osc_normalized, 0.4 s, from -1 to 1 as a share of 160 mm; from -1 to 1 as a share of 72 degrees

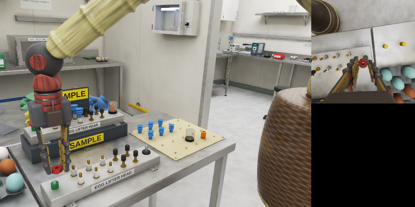R 440 652 955, -1 -2 -100, 3 100 -2, 28. Base. Camera -159 793 1319, 75 -59 -31, -60 -80 5

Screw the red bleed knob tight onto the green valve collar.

[-0.007, 0.037, -0.050, 0.000, 0.000, 0.000, 0.99, 0.000, 0.000, 0.000]
